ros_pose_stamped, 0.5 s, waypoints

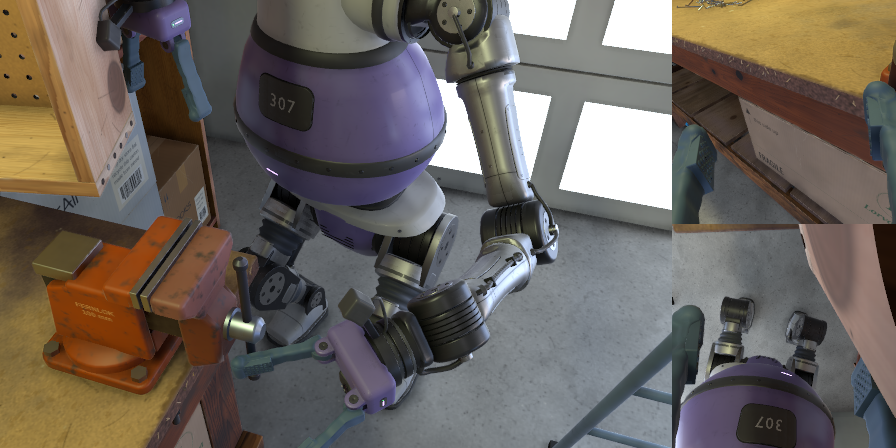R 443 42 1067, 0 0 -100, 0 -100 0, 100. L 656 362 925, 87 -47 -13, -46 -88 14, 100. Camera 895 609 1475, -61 -42 -67, -57 82 0
right_pose: {position: {x: 0.4434, y: 0.0423, z: 1.0669}, orientation: {x: -1.000, y: 0.000, z: 0.000, w: 0.000}}
right_gripper: {position: 0.1000}
left_pose: {position: {x: 0.6556, y: 0.3622, z: 0.9250}, orientation: {x: 0.740, y: -0.134, z: 0.626, w: 0.206}}
left_gripper: {position: 0.0997}

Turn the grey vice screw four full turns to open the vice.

right_pose: {position: {x: 0.4432, y: 0.0422, z: 1.0672}, orientation: {x: -1.000, y: 0.000, z: 0.000, w: 0.000}}
left_pose: {position: {x: 0.5970, y: 0.3444, z: 0.9632}, orientation: {x: 0.740, y: -0.138, z: 0.625, w: 0.204}}
left_gripper: {position: 0.1000}
